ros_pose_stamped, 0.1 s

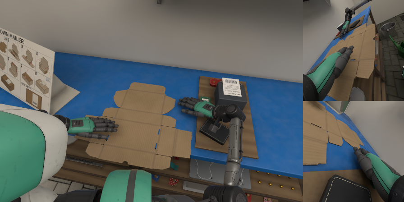R 555 -440 769, 18 18 -97, 70 67 25, 30, tips 55 104 74, 27 143 97, 4 153 101, -17 145 98, -39 121 88. L 416 -7 805, 1 -18 -98, -36 92 -17, 29, tips 55 -104 74, 27 -143 96, 5 -153 102, -18 -145 97, -39 -120 88. Base. Camera 0 -242 1513, 67 0 -74, 0 -100 0
right_pose: {position: {x: 0.5549, y: -0.4402, z: 0.7692}, orientation: {x: 0.387, y: 0.913, z: 0.119, w: 0.049}}
right_gripper: {position: 0.0296}
right_thumb: {thumb_x: 0.0551, thumb_y: 0.1038, thumb_z: 0.0743}
right_index: {index_x: 0.0271, index_y: 0.1434, index_z: 0.0968}
right_middle: {middle_x: 0.0044, middle_y: 0.1534, middle_z: 0.1014}
right_ring: {ring_x: -0.0174, ring_y: 0.1447, ring_z: 0.0976}
right_little: {little_x: -0.0392, little_y: 0.1212, little_z: 0.0876}
left_pose: {position: {x: 0.4161, y: -0.0067, z: 0.8054}, orientation: {x: 0.181, y: -0.979, z: 0.090, w: 0.010}}
left_gripper: {position: 0.0293}
left_thumb: {thumb_x: 0.0554, thumb_y: -0.1040, thumb_z: 0.0743}
left_index: {index_x: 0.0266, index_y: -0.1433, index_z: 0.0965}
left_middle: {middle_x: 0.0048, middle_y: -0.1533, middle_z: 0.1017}
left_ring: {ring_x: -0.0175, ring_y: -0.1449, ring_z: 0.0973}
left_little: {little_x: -0.0390, little_y: -0.1205, little_z: 0.0884}
base: {forward: 0.0000, left: 0.0000, turn_left: 0.000}

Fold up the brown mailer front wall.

right_pose: {position: {x: 0.5542, y: -0.4404, z: 0.7688}, orientation: {x: 0.390, y: 0.911, z: 0.119, w: 0.054}}
right_gripper: {position: 0.0292}
right_index: {index_x: 0.0271, index_y: 0.1433, index_z: 0.0969}
right_middle: {middle_x: 0.0044, middle_y: 0.1535, middle_z: 0.1013}
right_ring: {ring_x: -0.0175, ring_y: 0.1444, ring_z: 0.0978}
right_little: {little_x: -0.0393, little_y: 0.1223, little_z: 0.0854}
left_pose: {position: {x: 0.4012, y: -0.0102, z: 0.7962}, orientation: {x: 0.093, y: -0.989, z: 0.118, w: 0.007}}
left_gripper: {position: 0.0288}
left_thumb: {thumb_x: 0.0553, thumb_y: -0.1041, thumb_z: 0.0742}
left_index: {index_x: 0.0273, index_y: -0.1437, index_z: 0.0965}
left_middle: {middle_x: 0.0050, middle_y: -0.1529, middle_z: 0.1024}
left_ring: {ring_x: -0.0176, ring_y: -0.1445, ring_z: 0.0974}
left_little: {little_x: -0.0393, little_y: -0.1223, little_z: 0.0854}
base: {forward: -0.0002, left: 0.0001, turn_left: 0.000}
